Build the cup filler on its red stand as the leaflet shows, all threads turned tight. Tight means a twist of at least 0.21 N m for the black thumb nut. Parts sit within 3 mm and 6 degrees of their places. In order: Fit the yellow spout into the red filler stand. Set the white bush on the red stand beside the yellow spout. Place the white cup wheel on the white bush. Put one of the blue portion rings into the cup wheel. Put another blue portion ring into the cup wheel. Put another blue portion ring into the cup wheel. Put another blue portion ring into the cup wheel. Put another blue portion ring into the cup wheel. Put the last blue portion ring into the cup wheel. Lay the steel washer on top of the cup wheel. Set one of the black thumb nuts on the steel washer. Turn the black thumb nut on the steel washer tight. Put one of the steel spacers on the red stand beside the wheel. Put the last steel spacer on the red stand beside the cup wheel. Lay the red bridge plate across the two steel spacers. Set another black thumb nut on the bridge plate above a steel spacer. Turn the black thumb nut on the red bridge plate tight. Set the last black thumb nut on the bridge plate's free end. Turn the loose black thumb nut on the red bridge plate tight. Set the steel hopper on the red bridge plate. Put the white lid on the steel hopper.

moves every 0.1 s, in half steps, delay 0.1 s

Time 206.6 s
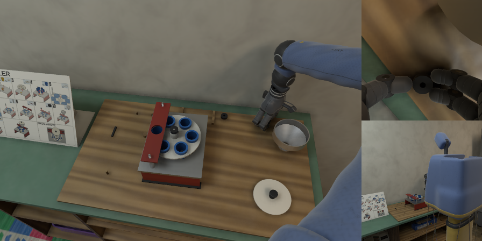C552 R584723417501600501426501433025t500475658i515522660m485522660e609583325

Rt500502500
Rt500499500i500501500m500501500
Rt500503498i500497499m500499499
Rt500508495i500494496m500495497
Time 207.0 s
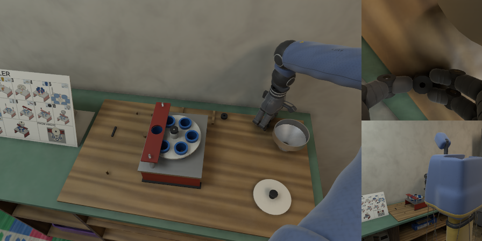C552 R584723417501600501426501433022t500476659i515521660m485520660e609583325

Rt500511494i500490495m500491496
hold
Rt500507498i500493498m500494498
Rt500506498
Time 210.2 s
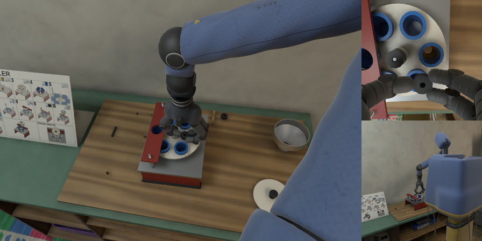C552 R496679372501600502597500474018t500477659i515518660m485518660e586545339

R409474452498440501500e433466534
R411480453498440501500
R421496459498440501500
R434510465501442502500
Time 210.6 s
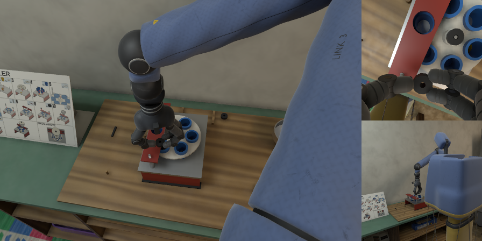C552 R474673361501600501597499525018t500477659i515518660m485518660e570538348

R456524476501454502500
R479528488498466501500e480512515
R492520494498482501500
hold
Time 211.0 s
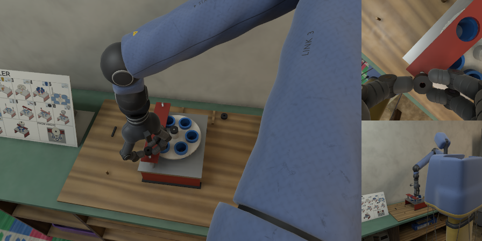C552 R467677357501600501585499553018t500477659i515518660m485518660e560539354

Rt500502499i500498499m500498499
hold
R497502499
R500506500
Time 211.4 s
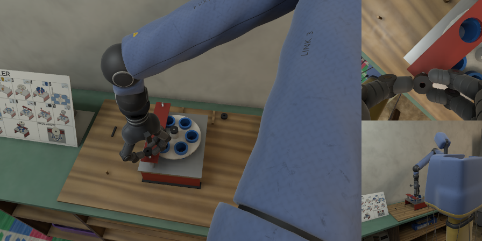C552 R466678357500600501584500555019t500477659i515519660m485518660e560540354

R500512500
R499512498t500503499
R499510498
R497510499
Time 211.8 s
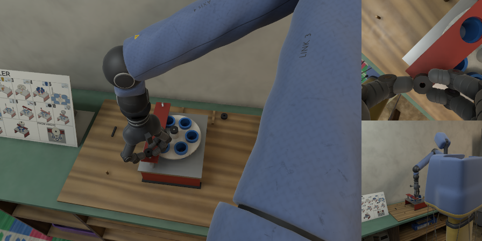C552 R466680357500600500584500555019t500477659i515519660m485518660e560541354

R497510497
R497510497
R499510498
R499510498
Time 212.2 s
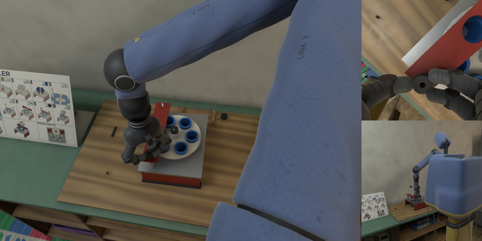C552 R466682357500600501584500555019t500477659i515519660m485518660e560543355

R497508499
R497506497
hold
hold
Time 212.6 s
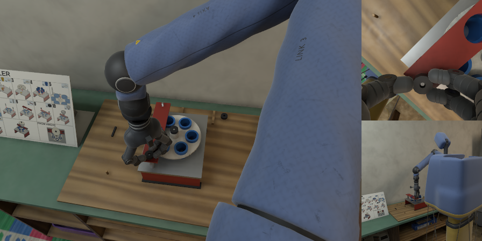C552 R467683357500600501584500555019t500477659i515518660m485518660e560544355

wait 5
R497502499502540499500
R497502499502580499500e506512500
R497504499500594500500t500503498
R497502499499596498500t500504498i500497499e503512501
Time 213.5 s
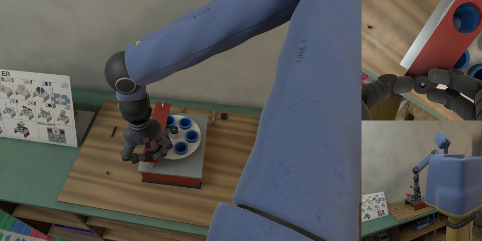C552 R466683357500600501596500529019t500477659i515518660m485518660e560545356

R498502501499596498500m500497499
R498502501501598497500t500505498i500496499
R498502501501598497500e509514501
R498502501502596499500
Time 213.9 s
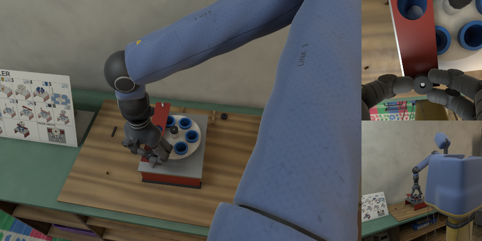C552 R467684357501600500591499458018t500478658i515518660m485518659e561549356

R498502501500596500500m500496499e508514498
R500502500499598498500
R500502500499596498500
R499504498499596498500t500503499m500497499e512516498
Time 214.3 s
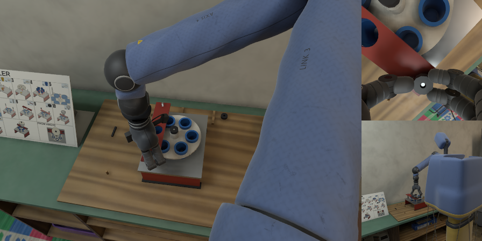C552 R467684357501600500540499408018t500478658i515518660m485518660e563552356

R499502498501598497500i500497499
R499502498501598497500
R499504498500596500500e515516495
R499504498500596500500t500502499
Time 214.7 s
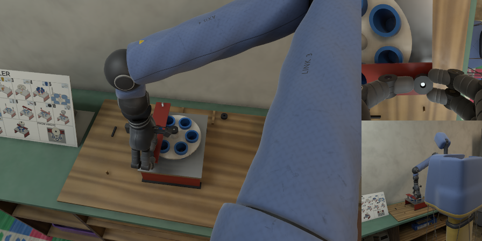C552 R467684357501600499468500405018t500478659i515518660m485518660e565555356

R499502498499596498500
R499502498499596498500e511516496
R499504498501596497500t500503499
R499504496502598499500i500497498
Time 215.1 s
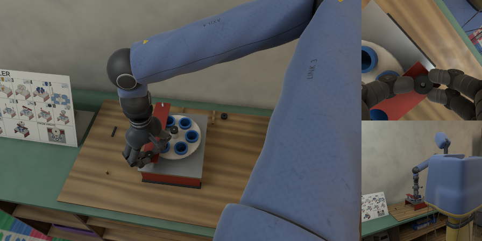C552 R467684357500600498414499450018t500478659i515519660m485518660e567559355

R499504496500598500500e517514494
R499502496499596498500
R499502496499596498500t500504499i500496499
R497504497500596500500m500496498e509514495
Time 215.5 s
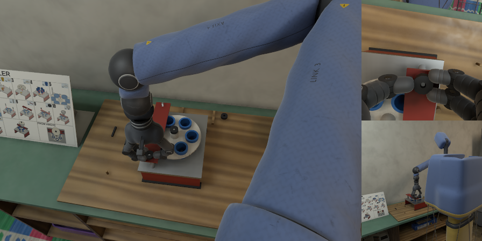C552 R467684357499600499402500520018t500478659i515519660m485518660e569562355

R499504496500596500500
R499502496499594498500m500497499
R497504497499594498500e502512499
R497504497499580498500
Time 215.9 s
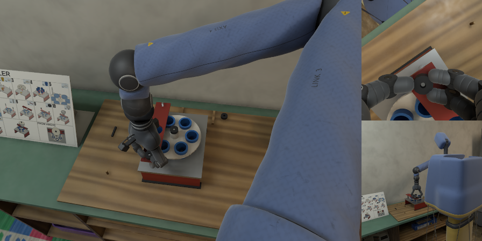C552 R467684357499600500439500579018t500478659i515518660m485518659e570565355

R497502497500542500500t500503499
hold
Ri500497499
hold
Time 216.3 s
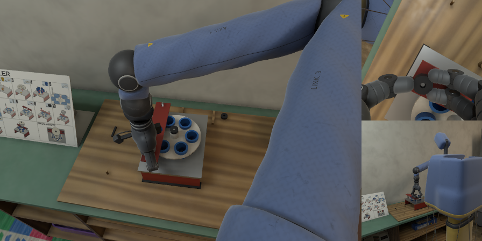C552 R467684357499600500472500596018t500478659i515518660m485518659e570566355

Rt500502499i500498499m500498499
Rt500501500i500499500m500499500e496484499
R499504496500496500500t500499500i500501500m500501500e496474499
R499502496500490500500t500497500i500503500m500503500e491472499
R499504496500472500500t500496500i500504500m500504500e497476499
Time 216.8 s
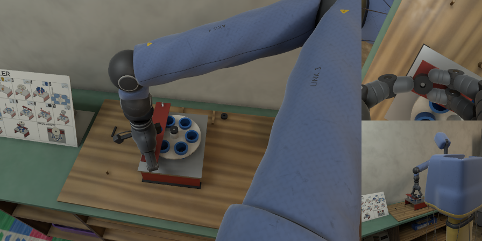C552 R467684357499600500471500596019t500477659i515519660m485519659e569563355

R499502498500438500500t500496500i500504500m500504500
R500500500500414500500i500503500m500504500e497482499
R500502500501406502500t500499500i500503500
R498500501501404502500e497484497
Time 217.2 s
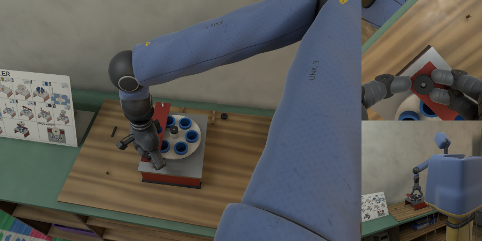C552 R467684357499600499436500577027t500473659i515523660m485523659e568559355

R500500500500404500500m500501501
R498500501500404500500
R498500501500404500500t500501500e494482500
R498500501501404502500
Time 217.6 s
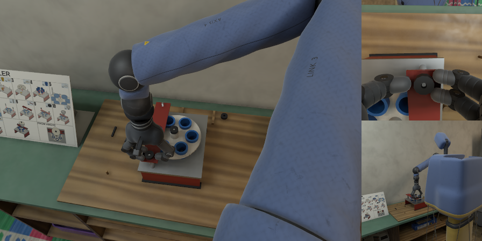C552 R468684357499600499401500515030t500473659i515525660m485525660e567556355

R497500499501402502500e491482499
R497502499500406500500
R496500499500408500500e494500502
R496502499500406500500
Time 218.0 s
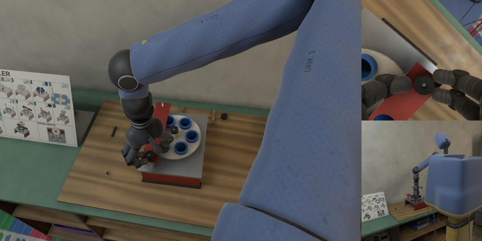C552 R468684357500600499416500446029t500474659i515525660m485525660e564552355

R496502499500406500500
R496500499500404500500
R495500497498404501500e492482501
R497500497499404503500
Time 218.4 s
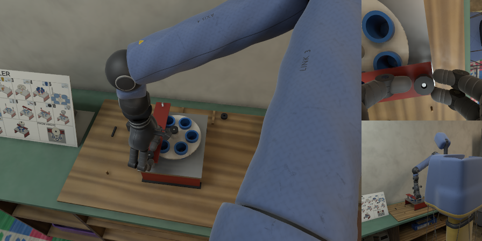C552 R467684358501600499463500407029t500474659i515525660m485525660e563552356

R497500497501404502500
R497500497501404502500e491482499
R495500497500404500500
R495502497500404500500
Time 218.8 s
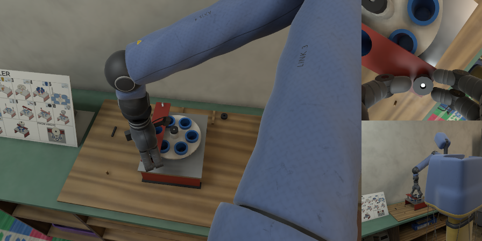C552 R467684358501600500543499410029t500474659i515525660m485525660e561548356

R497502497501404502500e497484497
R499500496501404502500
R499500496501404502500
R499502496500406500500e499486496
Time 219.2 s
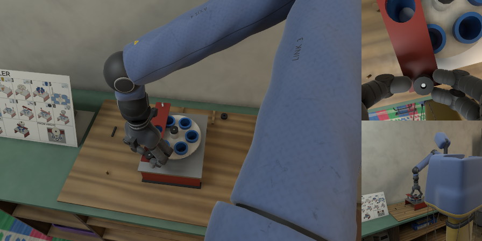C552 R466684357501600501592499461029t500474659i515525660m485525660e559544356

R497500497500404500500
R496500495501404502500e496482495
R499500496501404502500
R499500496498406501500
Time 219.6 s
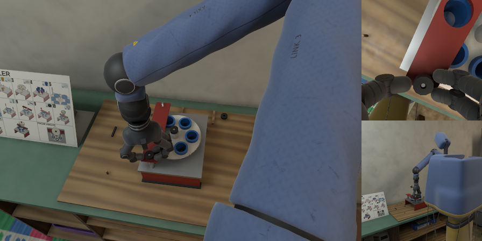C552 R466684357500600501595499532029t500474659i515525660m485525660e557541356

R501502496498404501500e499486496
R501502496501404502500
R499500496501404502500
R499500498500410500500e496482495
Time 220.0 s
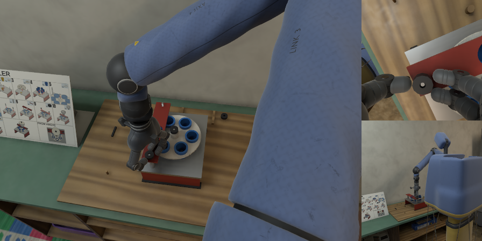C552 R467684357499600501551500586029t500474659i515525660m485525660e557538355

R499500498500444500500
hold
R497500499500498500500
hold
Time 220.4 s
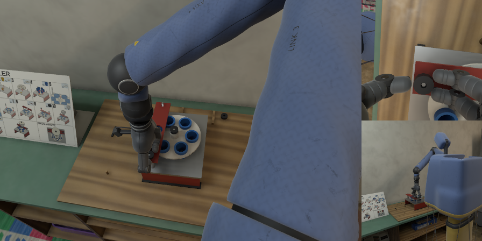C552 R467684356499600501510499600029t500474659i515525660m485525660e556536354

Rt500504500i500496500m500496500
Rt500505500i500495500m500495500
Ri500495500m500495500
R499500498500502500500t500500499i500500499m500499499
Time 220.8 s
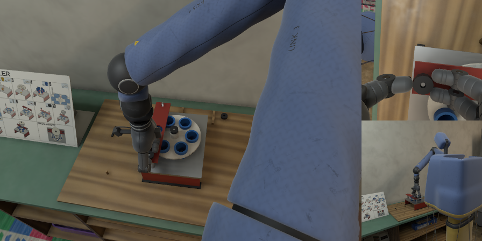C552 R467684357499600501510500600024t500476659i515523660m485522660e556536354

R499500498500504500500t500505497i500496498m500496498
R497502499500506500500t500510494i500492496m500492496
R497502499500514500500t500513492i500490495m500490495
R497500499500546500500
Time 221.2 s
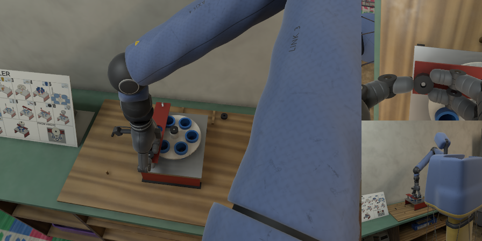C552 R467684357499600500513500599020t500478658i515520659m485520659e556536354

R496500499499578498500t500512494i500491496m500491496e505510503
R496500499499594498500t500511495i500492497m500493497
R496498499501598497500t500510496i500492498m500493498
R496498501501598497500t500509496i500493498m500494498e504510501
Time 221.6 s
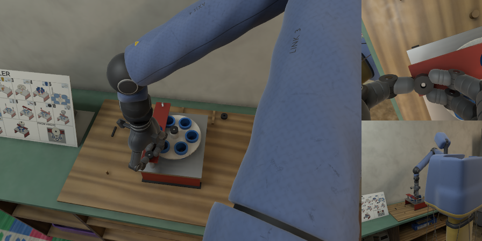C552 R467684356499600500551500586017t500479657i515519658m485518658e557539355

R496500501499596498500t500508496i500494498m500495498
R496500501499596498500t500507497i500495498
R498500501502596499500t500506497i500496498m500497498e506514500
R499500503502598499500t500505498m500497499
